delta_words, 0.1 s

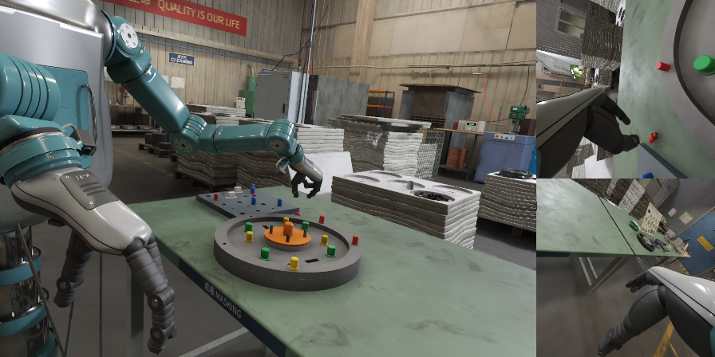R -131 205 289, 0 100 0, 94 0 -34, 96, tips 15 -12 123, 21 106 124, 4 106 125. L 129 255 989, -8 86 51, -99 -1 -14, 13, tips 15 -27 124, 15 -66 126, 6 -44 74. Base. Camera 342, 2 21 98, 100 -9 0

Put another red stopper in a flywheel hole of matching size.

R right 0 L left 3 down 4 away 17 tipnear 8 cw 1 tipright 1 close 3t500501500i500501500m499500500 B500500500
